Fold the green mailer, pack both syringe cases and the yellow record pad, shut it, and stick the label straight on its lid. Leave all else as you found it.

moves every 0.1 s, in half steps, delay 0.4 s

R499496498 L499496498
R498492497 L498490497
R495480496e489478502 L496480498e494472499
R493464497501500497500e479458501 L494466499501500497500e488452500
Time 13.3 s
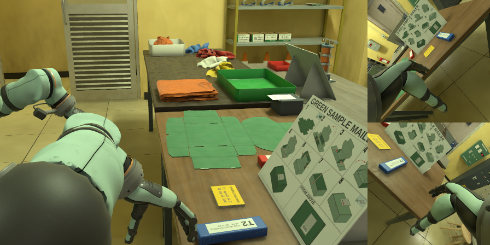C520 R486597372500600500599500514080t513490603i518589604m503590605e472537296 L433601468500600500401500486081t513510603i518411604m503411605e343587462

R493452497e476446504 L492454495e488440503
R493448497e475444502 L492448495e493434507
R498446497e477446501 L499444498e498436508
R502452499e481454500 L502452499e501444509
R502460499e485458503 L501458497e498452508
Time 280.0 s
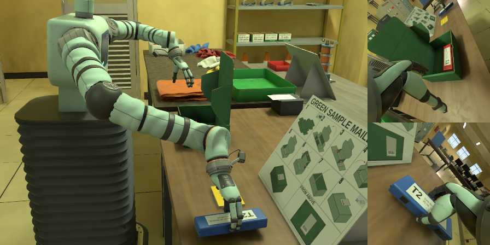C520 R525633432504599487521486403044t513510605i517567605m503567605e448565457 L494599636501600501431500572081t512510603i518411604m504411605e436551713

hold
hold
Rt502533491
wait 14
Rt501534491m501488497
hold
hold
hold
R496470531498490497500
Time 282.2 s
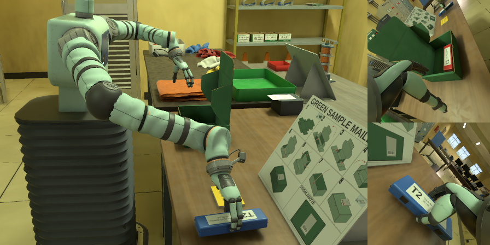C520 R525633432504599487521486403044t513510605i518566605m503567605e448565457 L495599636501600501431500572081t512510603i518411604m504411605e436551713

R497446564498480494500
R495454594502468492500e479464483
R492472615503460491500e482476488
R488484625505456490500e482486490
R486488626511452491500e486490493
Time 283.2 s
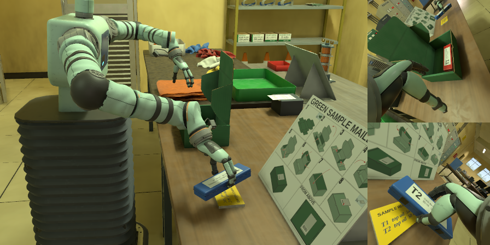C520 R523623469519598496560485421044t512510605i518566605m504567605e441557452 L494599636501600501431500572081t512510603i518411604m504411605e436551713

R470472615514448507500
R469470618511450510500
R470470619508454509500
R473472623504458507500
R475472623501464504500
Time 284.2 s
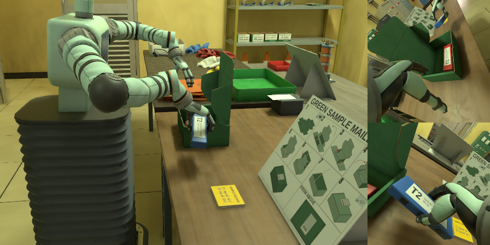C520 R509612535500597524600501495044t512510605i518566605m504567605e451560457 L494599636501600501431500572081t512510603i518411604m504411605e436551713

R492490627486494485500e574536640
R501498623483498485500e559528645
R512506614486500485500e539518637
R534520578491500489500e520508590
R554534539496500493500e508500542
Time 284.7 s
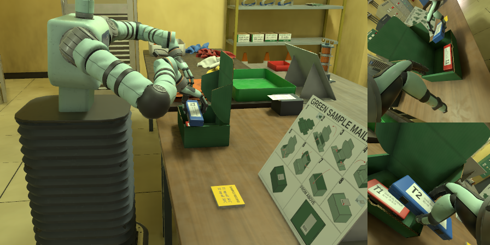C520 R506609570504599512599495509044t513510605i518566605m504567605e475573483 L495599636501600501431500572081t512510603i518411604m504411605e436551713

R558548512e503500515
R552556502e499504506
R537562498e495512503
R524566496e491518504
R514560496e491518504
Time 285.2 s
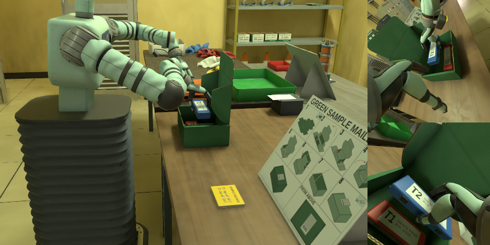C520 R515615592513599501599487511044t513510605i518566605m504567605e485578513 L494599636501600500431500572081t512510603i518411604m504411605e436551713

R508550495
R505536492
R501520494
R499506496
hold
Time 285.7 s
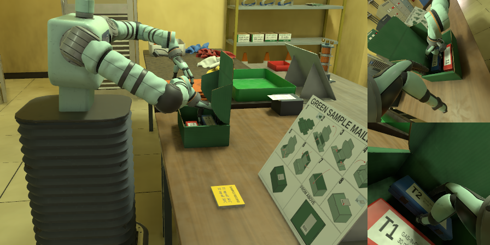C520 R523633593514599502598486511044t513510605i518566605m504567605e483581516 L494599636501600500431500572081t512510603i518411604m504411605e436551713

hold
hold
hold
R499498496
R498498494
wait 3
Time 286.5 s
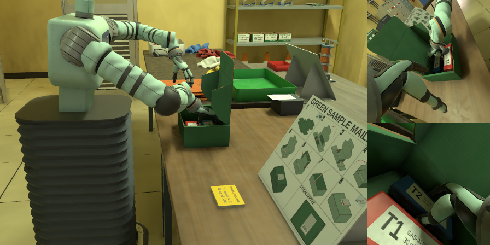C520 R523637593514599502598486511044t513510605i518566605m504567605e482583516 L494599636501600500431500572081t512510603i518411604m504411605e436551713

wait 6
Rt501521497i500487498m500493499
Rt500504500i500498500m500499500
Rt500499500i500501500m500501500
Rt500499500i500502500m500502500
Rt500499500i500502500m500502500
Rt500498500i500502500m500503500
Rt500494499i500506500m500508499
Rt500495499m500508499
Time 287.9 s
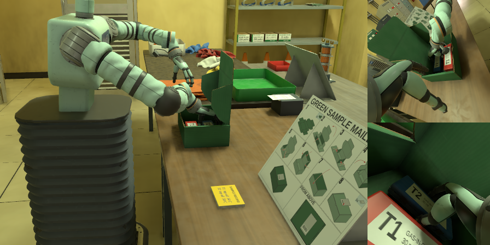C520 R523637592514599502598486511047t513508605i518567605m504568606e482583515 L494599636501600500431500572081t512510603i518411604m504411605e436551713

Rt500497499i500503500m500508499
hold
Rt500501500i500499500m500504500
hold
R499496498t500502501
Rm500501500
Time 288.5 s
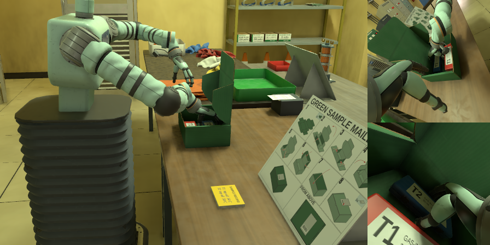C520 R523637592514599502598486511058t513503604i518574605m504574605e482583515 L494599636501600500431500572081t512510603i518411604m504411605e436551713

R499484498m500500499
R493456497t500501500m500499500
R485434495e511478491
R472422497m500497500e512476490
R461418495m500496500e508482490
R455418489500498500500e507486488
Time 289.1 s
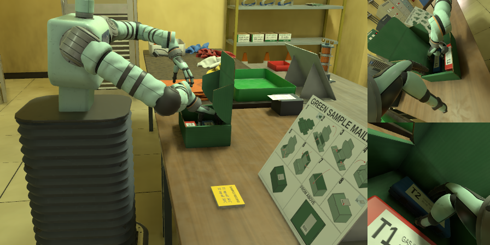C520 R523635592514599502598486511057t513505605i518573605m504578605e482583515 L494599636501600500431500572081t512510603i518411604m504411605e436551713

R450422478502492503500e506480472
R449430452503480508500
R454440422503470512500t500498500i500502500m500501500
R460456397506462517500
R470472384505462518500t500495500i500505500m500505500
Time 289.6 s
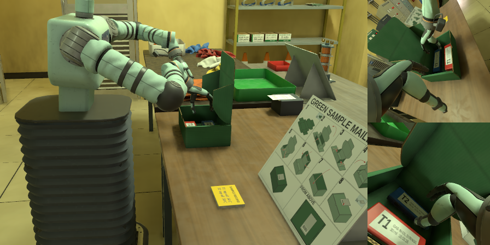C520 R514613590514599504598486512055t513505605i518573605m504574605e485578512 L494599636501600500431500572081t512510603i518411604m504411605e436551713

R485490378503468515500t500490500i500509500m500510500
R501506377502476513500t500486499i500512499m500514500
R518520381497488509500i500510499m500511500
R530532385i500506499m500507500
R538540389497504502500
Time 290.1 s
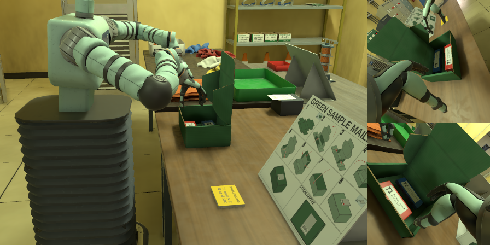C520 R504602566499600510591497541061t513502605i518577606m504576605e477566481 L494599636501600500431500572081t512510603i518411604m504411605e436551713

R542542392496512501500m500501500
R544540392493516497500
R546536391492518495500
R545530390492520495500
R541522387492520495500
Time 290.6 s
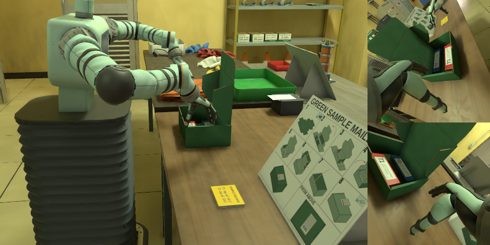C520 R511610533493599508589503546080t513490603i518589604m503590605e455555458 L494599636501600500431500572081t512510603i518411604m504411605e436551713

R537510385495520496500
R531500382495520496500
R525496381495518496500
R522500390495516496500
R515510414496512498500
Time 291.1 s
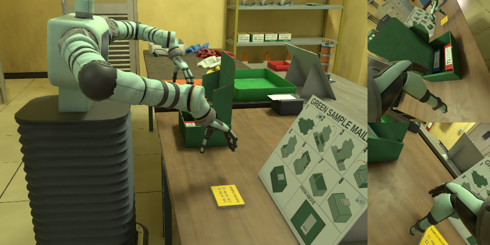C520 R523619502497600503595502530080t513490603i518589604m503590605e446551453 L494599636501600501431500572081t512510603i518411604m504411605e436551713

R507514445498506497500
R502508477499504498500
R499500496
hold
hold
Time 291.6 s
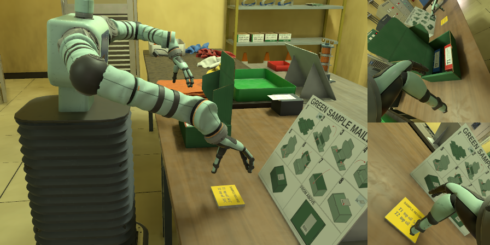C520 R530621474500600501599500516080t513490603i518589604m503590605e442547452 L494599636501600501431500572081t512510603i518411604m504411605e436551713

hold
hold
R498496504
hold
R498496504
hold
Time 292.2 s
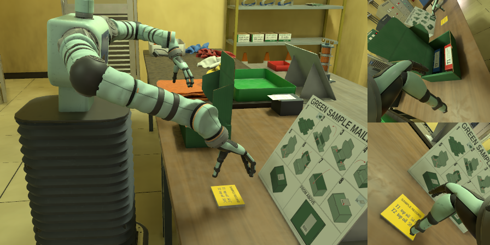C520 R530622472500600500599500515080t513490603i518589604m503590605e442548452 L494599636501600501431500572081t512510603i518411604m504411605e436551713

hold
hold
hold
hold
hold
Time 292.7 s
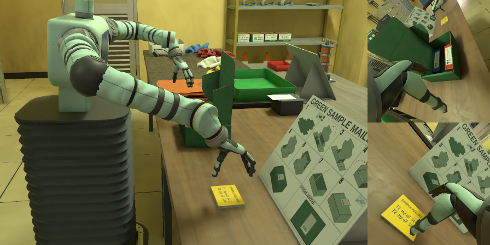C520 R530622472500600500599500515080t513490603i518589604m503590605e442548452 L494599636501600501431500572081t512510603i518411604m504411605e436551713

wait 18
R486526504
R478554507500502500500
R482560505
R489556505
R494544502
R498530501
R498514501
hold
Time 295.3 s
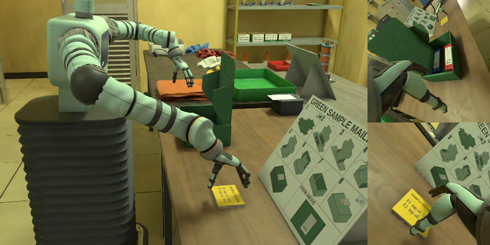C520 R527633473500600500599500514080t513490603i518589604m503590605e442553452 L494599636501600501431500572081t512510603i518411604m504411605e436551713

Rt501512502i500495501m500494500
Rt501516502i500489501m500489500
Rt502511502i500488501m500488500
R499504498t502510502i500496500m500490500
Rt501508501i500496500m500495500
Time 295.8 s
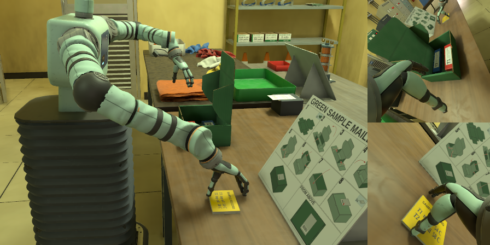C520 R527638474499600500599501514080t511488603i518589604m503590605e442558453 L494599636501600500431500572081t512510603i518411604m504411605e436551713

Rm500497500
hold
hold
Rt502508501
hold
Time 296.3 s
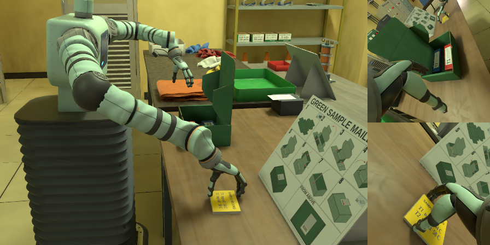C520 R526638474499600500599501514070t511494604i518578606m504576605e443558453 L494599636501600501431500572081t512510603i518411604m504411605e436551713

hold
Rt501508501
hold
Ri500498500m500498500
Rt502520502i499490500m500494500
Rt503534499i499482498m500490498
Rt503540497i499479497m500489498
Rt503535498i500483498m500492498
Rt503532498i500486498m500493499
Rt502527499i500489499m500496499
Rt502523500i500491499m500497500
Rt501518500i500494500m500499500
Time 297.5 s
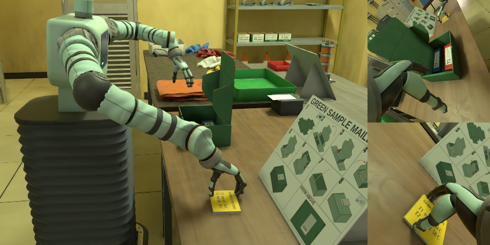C520 R526638474499600500599501514061t511497604i517571605m504570605e443558453 L494599636501600500431500572081t512510603i518411604m504411605e436551713

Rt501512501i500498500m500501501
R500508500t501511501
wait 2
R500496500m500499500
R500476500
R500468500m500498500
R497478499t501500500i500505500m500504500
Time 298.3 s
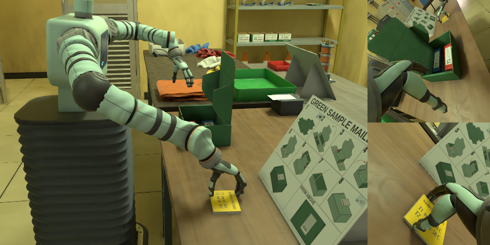C520 R526638474499600500599501514062t511497604i518572605m503571605e443558453 L494599636501600500431500572081t512510603i518411604m504411605e436552713

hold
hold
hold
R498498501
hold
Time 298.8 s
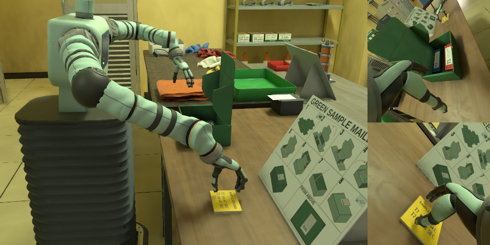C520 R527634473500600500599500514051t513507605i518570605m503571605e442555452 L495599636501600501431500572081t512510603i518411604m504411605e436551713

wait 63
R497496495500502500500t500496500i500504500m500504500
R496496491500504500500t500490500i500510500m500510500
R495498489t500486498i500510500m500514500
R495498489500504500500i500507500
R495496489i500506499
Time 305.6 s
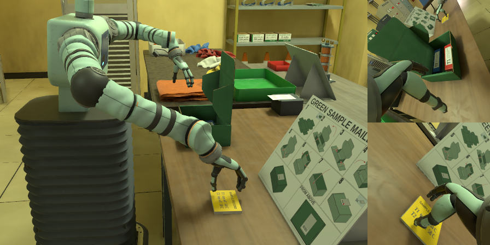C520 R527634473500600500599500514058t513504605i518575605m503575605e441555452 L494599636501600501431500572081t512510603i518411604m504411605e436551713

R495496489499504498500
R497498488499504498500t500499500m500501500
R497498488500504500500
R495496489500504500500
R495496489500504500500
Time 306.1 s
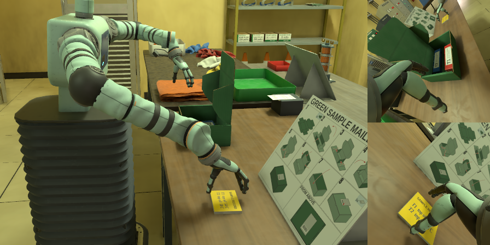C520 R526634470500600500599500510080t513490603i518588605m503589605e441554452 L494599636501600501431500572081t512510603i518411604m504411605e436551713

R496498491500504500500
R496500491
R497508495500502500500
R496516498
R497520499
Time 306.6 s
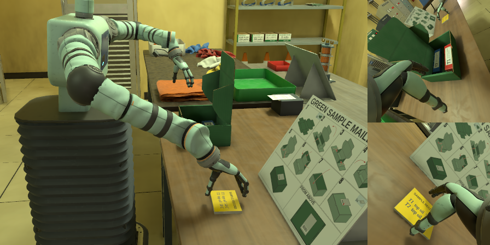C520 R525634467500600500600500506080t513489603i518589604m503589605e440553451 L494599636501600501431500572081t512510603i518411604m504411605e436551713

R498518501
hold
R498500501
hold
Rt500508501i500497501m500497500
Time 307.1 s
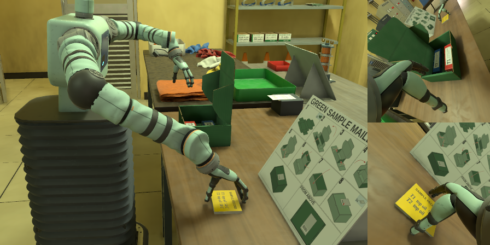C520 R525639465500600500600500505080t513489603i518589604m503589605e440556452 L494599636501600501431500572081t512510603i518411604m504411605e436551713

Rt500510501i500492501m500492500
Ri500489501m500488500
Rt500506500i500489500m500487500
Ri500501500m500500501
Rt500518501i500493502m500500501
Rt501533498i499482502m500495501
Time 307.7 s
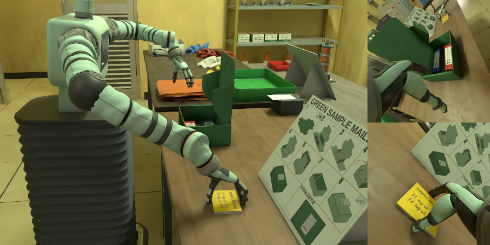C520 R525639465500600500600500505079t513495604i518586605m503588605e440557452 L494599636501600501431500572081t512510603i518411604m504411605e436551713

Rt502541494i499472500m500488500
Ri499471500m500487500
Rt503539493i499470499m500485500
hold
hold
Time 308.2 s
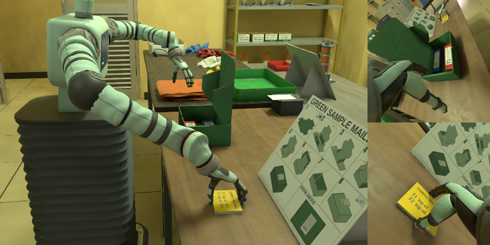C520 R525639465500600500600500505069t513501605i518582606m503583605e440557452 L494599636501600501431500572081t512510603i518411604m504411605e436551713

hold
hold
hold
R497500499
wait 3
R498490501
R498478501
R498470501
R497470502
R498480501
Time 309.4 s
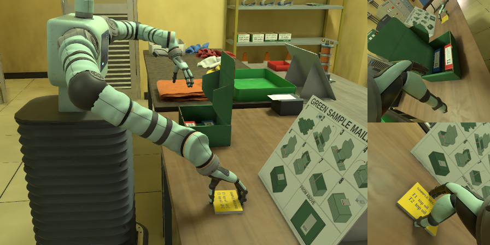C520 R525639465500600500600500505067t513502605i517581606m503582605e440557452 L494599636501600501431500572081t512510603i518411604m504411605e436551713

R498490501
hold
hold
hold
hold
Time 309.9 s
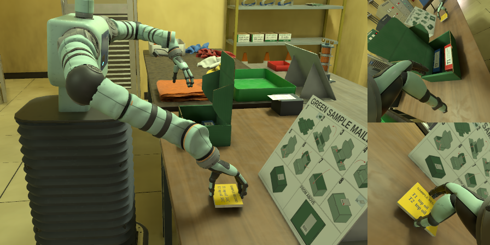C520 R525634465500600500600500505067t513501605i517581606m503582606e439553451 L494599636501600501431500572081t512510603i518411604m504411605e436551713

hold
hold
hold
hold
hold
hold
hold
hold
hold
hold
hold
hold
hold
hold
hold
hold
hold
hold
hold
Rt502540493m501487499
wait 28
R499468532501496502500
R501442564502490503500
R498446592503486508500
R495460613504484509500
R491470623505482511500
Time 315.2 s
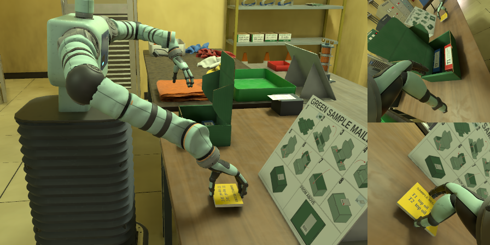C520 R525633466499600500600501505067t513501605i517581606m504582605e439553451 L494599636501600501431500572081t512510603i518411604m504411605e436551713

R485476624506480513500
R476476621506480513500
R467474617506482513500
R457470614505484511500
R448466610507486510500t503540492i500470498m499487499
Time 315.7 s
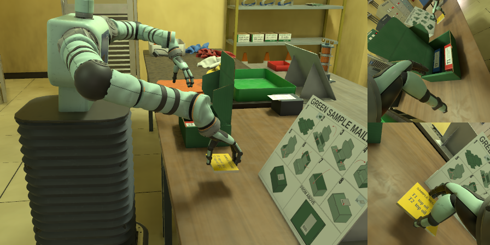C520 R524622495491600503598508520067t513501605i518581606m504582605e444551453 L494599636501600501431500572081t512510603i518411604m504411605e436551713

R441464608507488510500
R439464604504490509500
R444466605503496505500
R453468612503502501500
R468474616501508494500t504540493i499472499m500489499
